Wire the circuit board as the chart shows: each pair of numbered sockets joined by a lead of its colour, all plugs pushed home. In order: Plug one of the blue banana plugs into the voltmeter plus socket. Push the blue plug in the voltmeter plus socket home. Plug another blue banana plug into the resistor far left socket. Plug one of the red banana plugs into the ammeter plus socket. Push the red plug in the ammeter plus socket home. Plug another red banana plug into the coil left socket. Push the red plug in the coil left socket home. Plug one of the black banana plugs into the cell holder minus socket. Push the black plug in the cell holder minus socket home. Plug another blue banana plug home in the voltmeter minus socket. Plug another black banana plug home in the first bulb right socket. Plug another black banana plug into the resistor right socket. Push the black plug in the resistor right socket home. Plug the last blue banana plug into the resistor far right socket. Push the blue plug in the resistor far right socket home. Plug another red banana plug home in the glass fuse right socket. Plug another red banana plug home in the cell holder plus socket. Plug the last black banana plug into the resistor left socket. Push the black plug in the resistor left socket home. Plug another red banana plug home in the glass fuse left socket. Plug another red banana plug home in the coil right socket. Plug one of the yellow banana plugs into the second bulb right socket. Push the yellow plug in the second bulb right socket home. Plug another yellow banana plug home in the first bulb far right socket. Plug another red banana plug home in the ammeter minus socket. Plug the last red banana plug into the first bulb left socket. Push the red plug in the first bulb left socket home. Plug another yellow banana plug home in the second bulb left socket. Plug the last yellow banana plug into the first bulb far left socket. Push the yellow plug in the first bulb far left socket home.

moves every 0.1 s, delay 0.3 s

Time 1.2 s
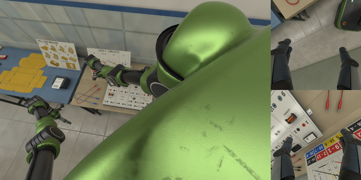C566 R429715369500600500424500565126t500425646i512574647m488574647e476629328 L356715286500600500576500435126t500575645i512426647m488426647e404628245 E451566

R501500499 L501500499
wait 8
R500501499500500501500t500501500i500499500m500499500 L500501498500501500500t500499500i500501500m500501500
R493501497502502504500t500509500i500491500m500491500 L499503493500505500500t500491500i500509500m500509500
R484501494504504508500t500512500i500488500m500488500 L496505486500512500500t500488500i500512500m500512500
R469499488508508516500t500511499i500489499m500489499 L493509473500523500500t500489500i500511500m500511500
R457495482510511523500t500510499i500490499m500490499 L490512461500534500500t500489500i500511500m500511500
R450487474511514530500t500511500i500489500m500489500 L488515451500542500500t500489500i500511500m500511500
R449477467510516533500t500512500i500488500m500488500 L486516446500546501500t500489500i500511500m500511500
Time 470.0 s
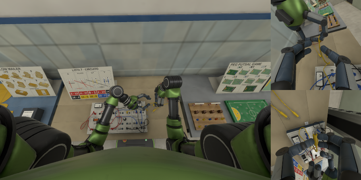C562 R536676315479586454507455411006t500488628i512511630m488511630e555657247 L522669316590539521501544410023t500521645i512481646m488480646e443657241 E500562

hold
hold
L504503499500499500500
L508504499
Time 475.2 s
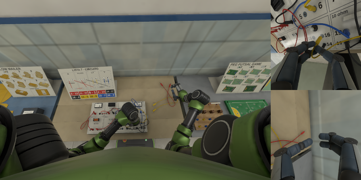C562 R572681351461541582500411545015t500484629i512515631m488516631e551657239 L484700287459591501584538462000t500505643i512491646m488498644e431655233 E500562

R512522527485540523500
R511522526484539524500
R510523525484538524500
R508524524483538524500
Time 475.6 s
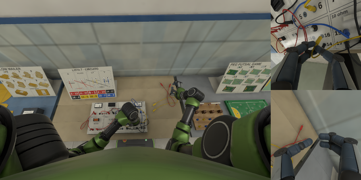C562 R577688360488548587543424548015t500484629i512515631m488516631e553657243 L484700286459591501584538462000t500505643i512491646m488498644e431655233 E500562

R507526523482538524500
R507526522481537524500
R507527521480537523500
R506527520479536523500
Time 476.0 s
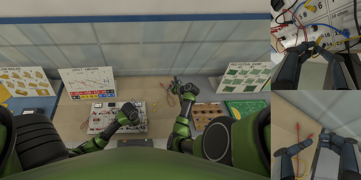C562 R581695369510563577579448533015t500484629i512515631m488516631e557657251 L484700286459591501584538462000t500505643i512491646m488498644e431655233 E500562

R505527519477536523500
R505527518476535523500
R504526517475534522500
R504525515475531520500
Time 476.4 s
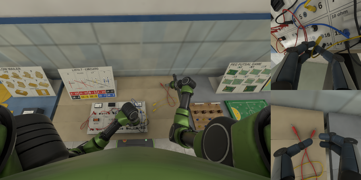C562 R584705375518582554597476504015t500484629i512515631m488516631e561656263 L484700286459591501584538462000t500505643i512491646m488498644e431655233 E500562

R503521512477526517500
R503516509481521513500
R501510505487513509500
R500505502493507505500 L500501499
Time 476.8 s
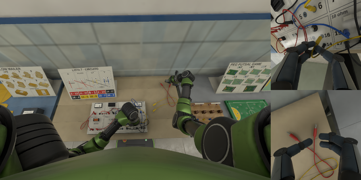C562 R585714380511597523596496471015t500484629i512515631m488516631e566651279 L484700286459591501584538462000t500505643i512491646m488498644e431655233 E500562

R500502500497503502500
hold
hold
hold
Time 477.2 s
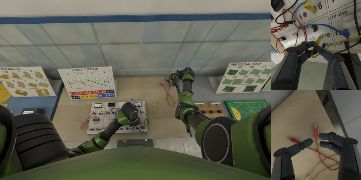C562 R585717382503600507590500457015t500484629i512515631m488516631e571645290 L484700286459591501584538462000t500505643i512491646m488498644e431655233 E500562

hold
hold
hold
R499500499
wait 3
R500504500 L500501500499499500500
R501509500 L500501500498497501500
R501516501 L500502501495494502500
R501522502 L501502501493490503500
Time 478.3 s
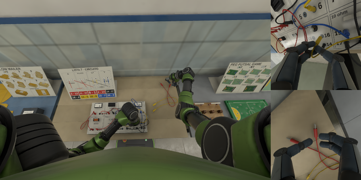C562 R585717382503600507590500457015t500484629i512515631m488516631e571645291 L484700286459591501584538462000t500505643i512491646m488498644e431655233 E500562

R501525502 L501502502492488503500
R501524501 L500503502491487504500
R500520500 L500503503490486504500
R500516499t500504500i500495500m500496500 L500503502490486504500
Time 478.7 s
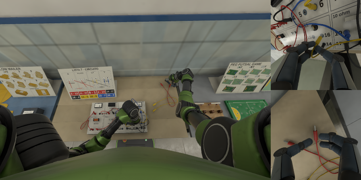C562 R585722383503600506590500457015t500484629i512515631m488516631e571644293 L484701287458590493586538466000t500505643i512491646m488498644e433656234 E500562

R499511499t500505500m500495500 L501503502490486504500
R500508499500500500500i500494500m500495500 L501503502491486504500
Rt500499501i500499499m500500501 L501503502492488504500
R501506498t500501499i500498498m500499499 L501502502494491503500
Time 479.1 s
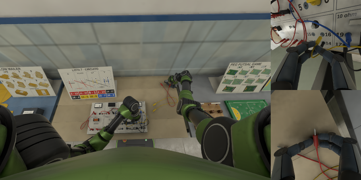C562 R586728383503600507590500457011t500486629i512513631m488514630e573641296 L484701287456587476589538476000t500505643i512491646m488498644e438657238 E500562

R501502498t500503498i500496497m500497498 L500502502496494502500
R500495498t500505498i500495497
R500484498m500497499 L500501500
R500472498i500496498
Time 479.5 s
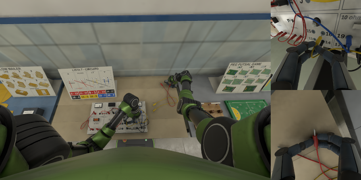C562 R586728384503600507590500457008t500487628i512511631m488512630e573641297 L485702288457582464590540484000t500505643i512491646m488498644e442657242 E500562

R500467499500500500500m500496499
R500469498
R500478499
R500487499
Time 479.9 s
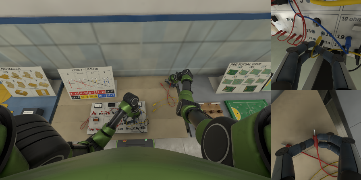C562 R586723383503600507590500457007t500488628i512511630m488512630e572643294 L484702288457582462590541485000t500505643i512491646m488498644e442657242 E500562

hold
hold
hold
hold
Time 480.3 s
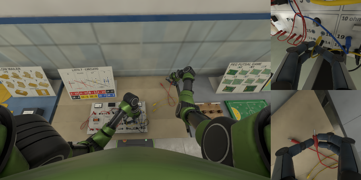C562 R586715383503600506590500457007t500488628i512511630m488512630e571644292 L485702288457582462590541485000t500505643i512491646m488498644e442657242 E500562

R500495497502502501500 L499502499
R501489493504504502500 L499503499
R503478486507507505500 L499506499
R504467480510510508500 L499508499
R506457473512513511500 L500510499
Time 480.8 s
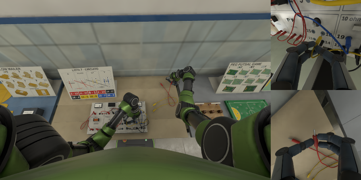C562 R586714382503600507590501456007t500488628i512511630m488512630e571644291 L484702288457582462590541485000t500505643i512491646m488498644e442657242 E500562

R506452468512514513500 L500512499
R507450463511515515500 L500513499
R507451460510514517500 L500514499500500500500
R507453457509514518500 L500514499t500488494i500513495m500507497
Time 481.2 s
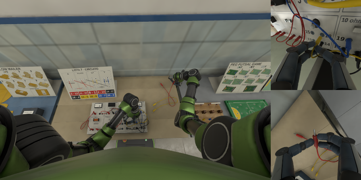C562 R587704377495598518583514447007t500488628i512511630m488512630e570650280 L484704288457582462590541485000t500505643i512491646m488498644e442657242 E500562

R506455455507514518500 L500512499t500486492i500516493m500509495
R506458452506514518500 Lt500484491i500519492m500511494
R507460451505513518500 Lt500482489i500521490m500514493
R506461450505513518500t500505498i500496499m500495498 Lt500480488i500524489m500515492
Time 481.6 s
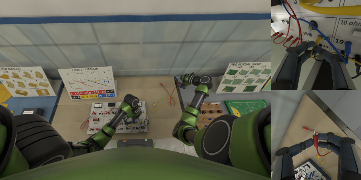C562 R589688364481593531569535437007t500488628i512511630m488512630e566655266 L485708288457581461590541485000t500503643i512489646m488498644e442657243 E500562

R506461450505512518500 Lt500480486i500525488m500516491
R504461451505512518500
R503459452506511517500
R502457455507510516500
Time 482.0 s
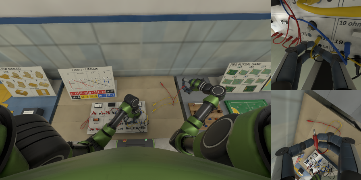C562 R591676351470587539553549431007t500488628i512511630m488512630e561657254 L485708288457581461590541485000t500502642i512488646m488499644e442657243 E500562

R501454457507509514500
R501452460507507512500
R500450462508506510500
R500448467508503508500
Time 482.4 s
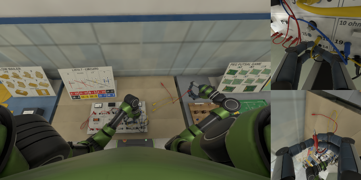C562 R592660334459576551531564430006t500488628i512511631m488512630e555657247 L485708288457581461590541485000t500502642i512488646m488500643e442657243 E500562

R500446471509500506500
R500443478509496503500
R500441483509493500500
R499439488508489497500
